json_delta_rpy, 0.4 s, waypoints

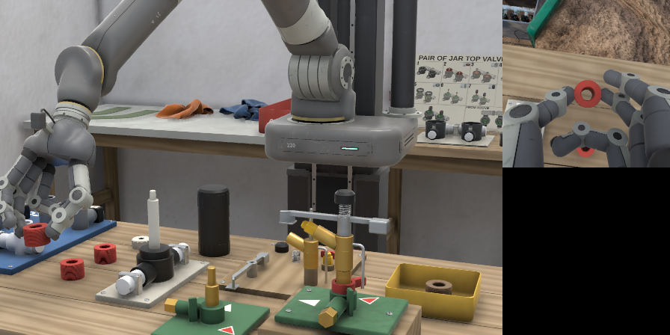R 706 -274 122, 59 2 -81, 4 -100 0, 34, tips 0 -28 176, 30 32 178, 0 29 181, -30 -25 119. Camera 1680 459 456, -91 -35 -21, -36 93 -1

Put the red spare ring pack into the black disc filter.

{"arm": {"position": {"x": -41.7, "y": 48.1, "z": 70.6}, "rotation": {"roll": -1.0, "pitch": 0.2, "yaw": 3.7}, "grip": 0.12, "thumb": {"thumb_x": 0.0, "thumb_y": 8.7, "thumb_z": -2.4}, "index": {"index_x": 0.0, "index_y": 0.4, "index_z": 0.5}, "middle": {"middle_x": 0.0, "middle_y": -11.7, "middle_z": -2.9}, "ring": {"ring_x": 0.0, "ring_y": 0.3, "ring_z": -0.5}}}
